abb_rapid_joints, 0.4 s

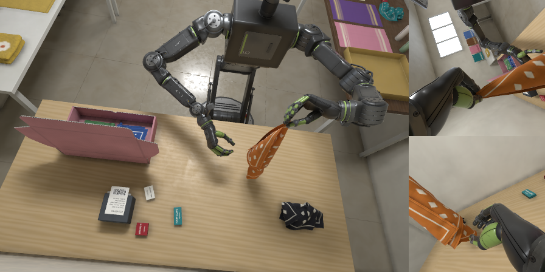R joints 54 54 -75 107 3 -14 144, 544 -82 181, 20 93 -30, 98 -21 1, 22, tips 15 28 124, 21 65 125, 4 65 125, -13 66 121, -28 68 109. L joints 100 27 -66 57 144 -79 -130, 572 33 497, 52 -77 -38, 83 56 0, 0, tips 12 -38 125, 20 -50 125, 4 -48 126, -13 -47 122, -28 -49 109. Torso joints 428. Base. Camera 932 -258 1082, -43 6 -90, -8 99 10
T_ROB_R: MoveAbsJ [54.4,53.8,-74.9,107.4,2.9,-14.1,144.2], vmax, fine, tool0;
T_ROB_R: g_MoveTo 22.3;
T_ROB_R: Set_thumb [15.1,27.9,124.5];
T_ROB_R: Set_index [20.9,65.1,124.9];
T_ROB_R: Set_middle [4.0,65.4,125.0];
T_ROB_R: Set_ring [-12.9,66.0,121.4];
T_ROB_R: Set_little [-27.6,68.0,108.8];
T_ROB_L: MoveAbsJ [100.4,27.0,-65.7,56.8,143.6,-78.7,-130.2], vmax, fine, tool0;
T_ROB_L: g_MoveTo 0.0;
T_ROB_L: Set_thumb [12.3,-37.9,125.0];
T_ROB_L: Set_index [19.5,-49.7,125.3];
T_ROB_L: Set_middle [4.5,-47.6,125.7];
T_ROB_L: Set_ring [-12.7,-47.0,122.0];
T_ROB_L: Set_little [-27.7,-49.4,108.8];
Set_torso [427.8];
Set_base [0.0,0.0,0.0];

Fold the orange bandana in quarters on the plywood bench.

T_ROB_R: MoveAbsJ [61.9,53.5,-82.9,102.4,7.3,-4.2,142.5], vmax, fine, tool0;
T_ROB_R: g_MoveTo 22.1;
T_ROB_R: Set_thumb [15.1,28.5,123.7];
T_ROB_R: Set_index [20.9,65.2,124.9];
T_ROB_R: Set_middle [3.9,65.3,125.0];
T_ROB_R: Set_ring [-13.0,65.9,121.5];
T_ROB_R: Set_little [-27.6,67.8,108.8];
T_ROB_L: MoveAbsJ [98.4,24.6,-60.1,53.9,142.0,-85.0,-131.6], vmax, fine, tool0;
T_ROB_L: Set_thumb [16.3,-57.8,117.6];
T_ROB_L: Set_index [19.4,-39.0,120.9];
T_ROB_L: Set_middle [4.8,-43.0,123.5];
T_ROB_L: Set_little [-27.6,-50.0,108.8];
